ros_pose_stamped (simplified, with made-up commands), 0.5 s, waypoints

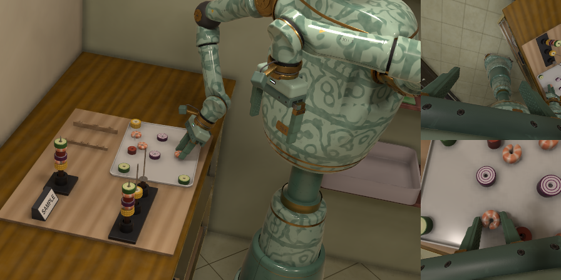R 173 -405 36, 46 -18 -87, -36 -93 0, 34. L 409 211 560, 0 0 -100, 0 -100 0, 110. Base. Camera 1271 1033 1254, -54 -64 -54, -80 58 12
right_pose: {position: {x: 0.1733, y: -0.4051, z: 0.0359}, orientation: {x: 0.950, y: -0.178, z: 0.251, w: 0.047}}
right_gripper: {position: 0.0343}
left_pose: {position: {x: 0.4095, y: 0.2105, z: 0.5601}, orientation: {x: -1.000, y: 0.000, z: 0.000, w: 0.000}}
left_gripper: {position: 0.1100}
base: {forward: 0.0000, left: 0.0000, turn_left: 0.000}

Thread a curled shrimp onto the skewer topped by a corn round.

right_pose: {position: {x: 0.2190, y: -0.3757, z: 0.1087}, orientation: {x: 0.949, y: -0.182, z: 0.252, w: 0.047}}
right_gripper: {position: 0.0300}
left_pose: {position: {x: 0.4095, y: 0.2108, z: 0.5601}, orientation: {x: -1.000, y: 0.000, z: 0.001, w: 0.000}}
base: {forward: -0.0002, left: 0.0003, turn_left: -0.001}
